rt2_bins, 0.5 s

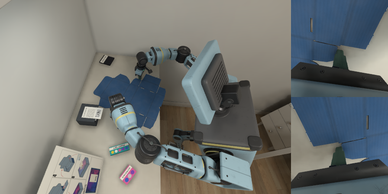R 605 -320 13, -1 -1 -100, 9 100 -1, 0. L 639 64 13, 1 1 -100, 9 100 1, 0. Base. Camera 447 405 863, 6 -55 -83, -96 -27 11

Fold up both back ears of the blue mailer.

0 129 138 157 128 128 128 255 127 118 157 128 128 128 253 128 128 128
